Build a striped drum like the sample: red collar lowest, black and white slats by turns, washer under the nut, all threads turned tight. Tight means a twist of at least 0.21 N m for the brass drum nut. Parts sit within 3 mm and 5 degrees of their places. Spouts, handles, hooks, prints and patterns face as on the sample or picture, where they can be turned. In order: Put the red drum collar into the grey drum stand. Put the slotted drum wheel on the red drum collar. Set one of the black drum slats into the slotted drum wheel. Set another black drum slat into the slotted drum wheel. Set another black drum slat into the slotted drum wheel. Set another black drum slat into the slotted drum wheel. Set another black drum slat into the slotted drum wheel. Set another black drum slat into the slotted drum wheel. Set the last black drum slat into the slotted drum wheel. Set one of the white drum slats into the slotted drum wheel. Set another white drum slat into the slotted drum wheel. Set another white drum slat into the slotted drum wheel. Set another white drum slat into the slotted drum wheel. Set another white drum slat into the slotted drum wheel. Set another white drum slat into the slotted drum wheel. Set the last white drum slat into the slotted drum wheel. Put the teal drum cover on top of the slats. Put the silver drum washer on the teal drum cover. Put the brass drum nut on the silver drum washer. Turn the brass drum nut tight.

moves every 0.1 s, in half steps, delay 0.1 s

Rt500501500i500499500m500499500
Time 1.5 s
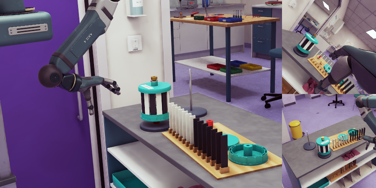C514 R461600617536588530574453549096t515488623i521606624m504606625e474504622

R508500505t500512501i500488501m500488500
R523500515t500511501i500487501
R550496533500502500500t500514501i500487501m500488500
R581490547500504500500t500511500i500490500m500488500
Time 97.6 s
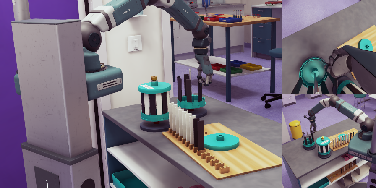C514 R559614732463580548549560437000t518550620i522557597m504560603e506510670

R495508498500510500500
R489502493500522500500
R479500489500542500500
R469500486500560500500
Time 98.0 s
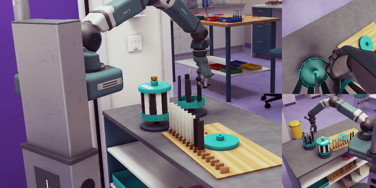C514 R558616731467580550545560434000t518550620i522557597m504560603e506509670

R464500488500570500500
R462500490498572501500
R464500496498572501500
R467500502500566500500
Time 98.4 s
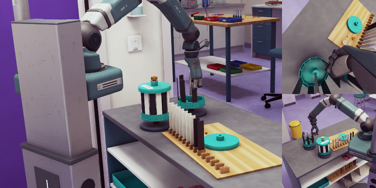C514 R552616729493580560510560421000t518550620i522557597m504560603e501502669

R474502503500550500500
R482502502500532500500
R492502501498516501500
hold
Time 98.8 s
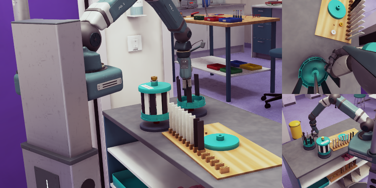C514 R548616730515580559481561423000t518550620i522557597m504560603e498500671

R501500502500502500500
hold
hold
hold
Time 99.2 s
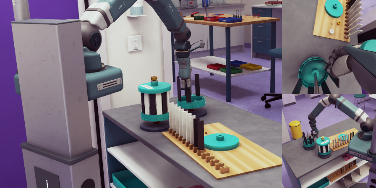C514 R547616730517580558478560423000t518550620i522557597m504560603e497500671

Rt499491503
Rt500491503
Rt500491503
Rt499491503m500501500
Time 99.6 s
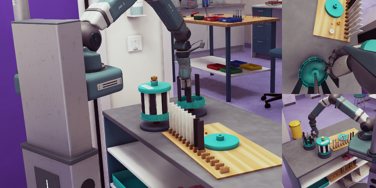C514 R547616730516580558478560423000t518544621i522556598m504560603e497500671

Rt498495502i500501500m500501500
hold
Rt498500501
hold
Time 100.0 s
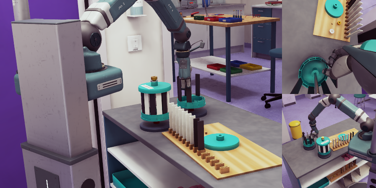C514 R547616730516580558478560423007t516537624i522557598m504561603e497500671

Rt499501500
hold
hold
hold
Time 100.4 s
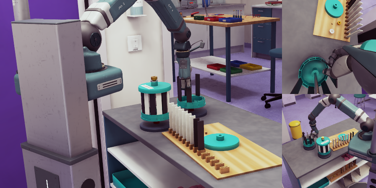C514 R547616730516580558478560423006t515538625i522557598m504561603e497500671

hold
hold
R500484500
R502468499500498500500
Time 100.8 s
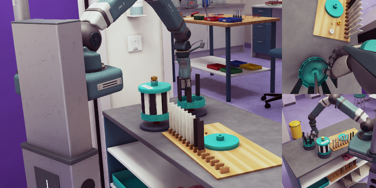C514 R547616730516580558478560423006t515538624i522557598m504561603e497500671

R501456497
R505456492
R521462471500494500500
R537472446500488500500
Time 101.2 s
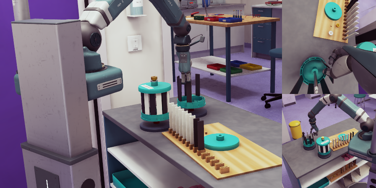C514 R548608729516580558479560423006t515538624i522557598m504561603e496495669

R543482416500482500500
R540492394500478500500
R523502378500474500500
R505510370498472501500
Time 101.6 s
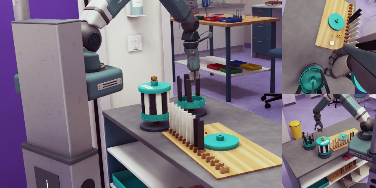C514 R556604713509580560488560421006t515538624i522557598m504561603e499489659

R492516369498474501500
R486520371500476500500
R482522370500476500500
R480520371500478500500
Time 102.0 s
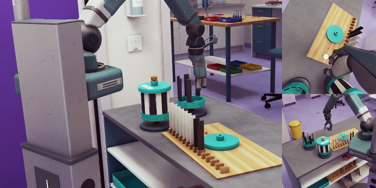C514 R555606690499580560502560420006t515538624i522557598m504561603e500482647

R482518370498480501500
R482516370498482501500
R484516370500484500500
R484514370500484500500
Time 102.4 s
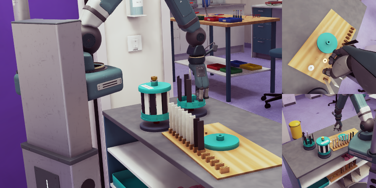C514 R550611660489580559515560422006t515538624i522557598m504561603e502478634

R486512369500486500500
R489510372501488502500
R489510378500490500500
R490512391500492500500
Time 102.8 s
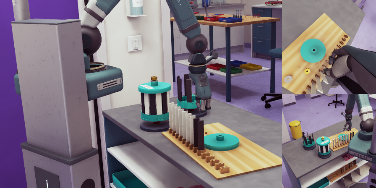C514 R547613633483580558523560424006t515538624i522557598m504561603e503477620

R492512420500494500500
R497512452
R501508480
R500504496
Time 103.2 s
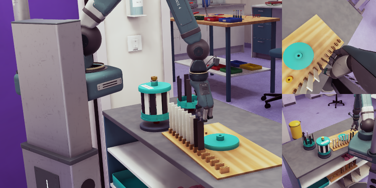C514 R545616615480580557526560425006t515538624i522557598m504561603e504478610

R500500500
R500500500
R502502499
R502510495
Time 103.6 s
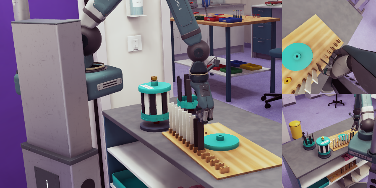C514 R545616614480580557526560425006t515538624i522557598m504561603e504478609

R501520491
R499534492
R499542498
R499540503
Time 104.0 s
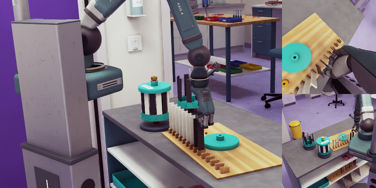C514 R545621613480580557526560425006t515538624i522557598m504561603e507481608

R500530504
R499516503
R499506503
hold
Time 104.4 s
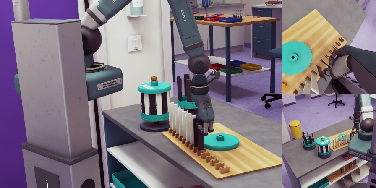C514 R545627614480580557526560425006t515538624i522557598m504561603e512485608

R500500500
Rt501509497i500498500m500498501
hold
Rt501509497
Rt502509496i500498500m500498501
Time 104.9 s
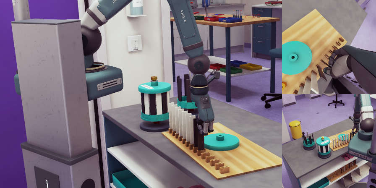C514 R545627614480580557526560425000t516543623i522556598m504559603e512485608

Rt502509496
hold
Ri499498500
Rt501506498
hold
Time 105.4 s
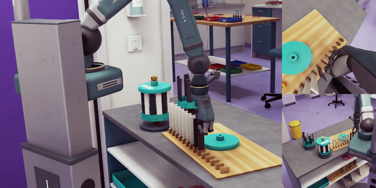C514 R545627614480580557526560425000t517547621i522555598m504559604e512485608

hold
R500490500
R500480500
R504466500
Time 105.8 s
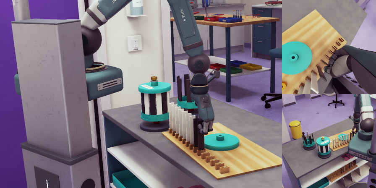C514 R545625614480580557526560425000t517546622i522555598m504559604e511485608

R509456501
R523460500500502500500
R534472505
R538482533501498502500
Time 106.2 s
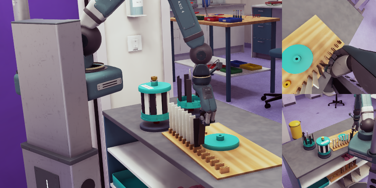C514 R548618614481580557526560424000t517546622i521555598m504558605e507480609

R531486567501494502500
R524488600500488500500
R518488619500484500500t500506497
R517490628500482500500
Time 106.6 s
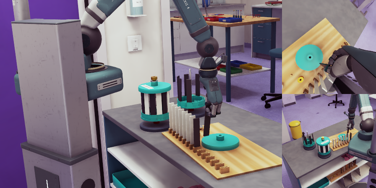C514 R554615629477580556530560426000t517546622i521555598m504558605e507480616

R514492629500484500500
R512494630500484500500
R512494630500484500500
R512494630501486497500
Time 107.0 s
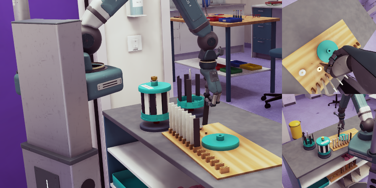C514 R557613655470580552538560430000t517546621i521555598m504558604e508482630

R510494631501488497500
R509492629500490500500
R509492629500490500500
R511492628500492500500
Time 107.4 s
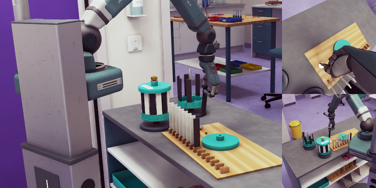C514 R559612682466580550544560434000t517546621i521555598m504558604e507487644

R511490628500494500500
R511488628502496499500
R511488628502496499500
R509488618
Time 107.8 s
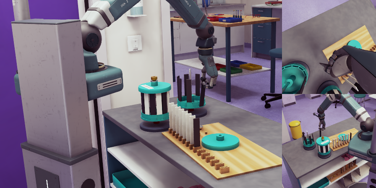C514 R561610709464580548547560436000t517546621i521555598m504558604e507495656

R505488607502496499500
R499494577
R492498548502496499500
R493500522
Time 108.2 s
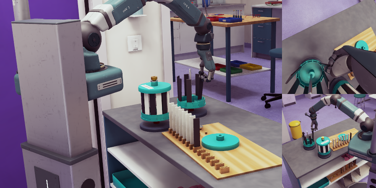C514 R561608728463580547549560437000t517546621i521555598m504558604e507506666

hold
hold
hold
R505506492500504500500
R512510487
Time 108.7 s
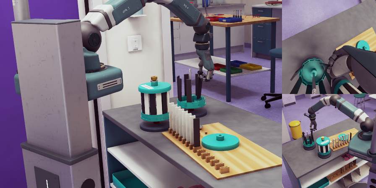C514 R561608730463580547550560437000t517546621i521555598m504558604e506507668

R511508490500504500500
R505506496
R499508498
R498512501
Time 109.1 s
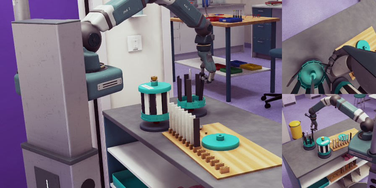C514 R563610728464580548548560436000t517546621i521555598m504558604e507508667

R497514503
R494512507
R487510511
R484512514
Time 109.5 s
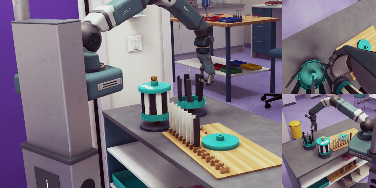C514 R562613729464580548548560436000t517546621i521555598m504558604e507509668

R489516510
R496516506t501505498
R493510498500510500500
R487502494500522500500t500505498
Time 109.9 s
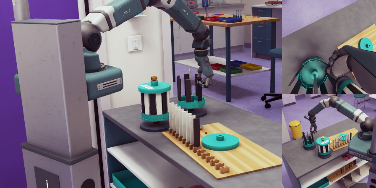C514 R560616731464580548548560436000t517546621i521554598m504558604e507510670

R476498487500542500500
R468498484500560500500
R463498486500570500500
R460500491500574500500
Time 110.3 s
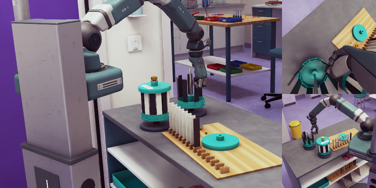C514 R555616729482580557524560424000t517546621i521554598m504558604e504505669

R461500497500572500500
R465500502500566500500
R474500503500550500500
R484502504498534501500
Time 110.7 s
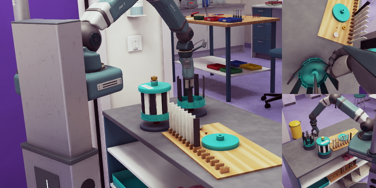C514 R549616729511580559486560422000t517546621i521554598m504558604e499500670

R492500503
R498500501500506500500
hold
hold
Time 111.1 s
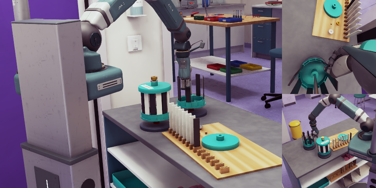C514 R547616729517580557477560423000t517546621i521554598m504558604e497499671

hold
R501504502
R500506500
R500506500
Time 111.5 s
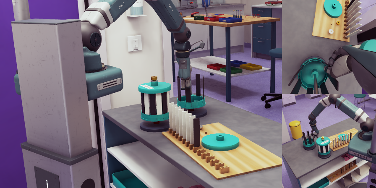C514 R547616729517580557477560423000t517546621i521554598m504558604e497499671

hold
hold
hold
hold
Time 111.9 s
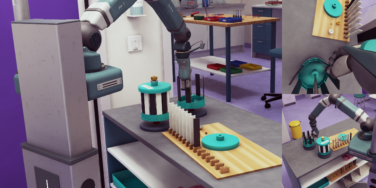C514 R547616729517580558477560424000t517546621i521554598m504558604e497500671

hold
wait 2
Rt498491503
hold
Rt498491503
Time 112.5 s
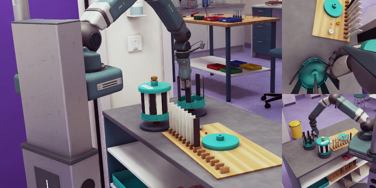C514 R547616729517580558477560423000t516544622i521554598m504558604e497500671

Rt498491502
Rt499496501m500500499
Rt500501500i500501500
hold
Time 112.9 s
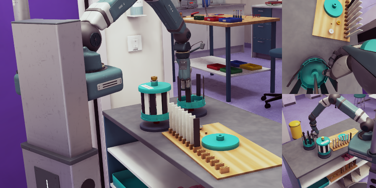C514 R547617729517580558477560424007t514533625i521553598m504557604e498500671

Rt501504499
hold
hold
hold
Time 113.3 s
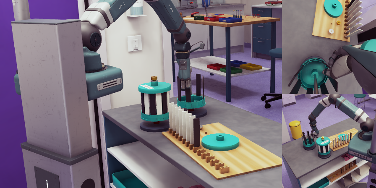C514 R547617729517580558477560424004t515537624i521554598m504557603e498500671

hold
hold
R500484500
R500466500
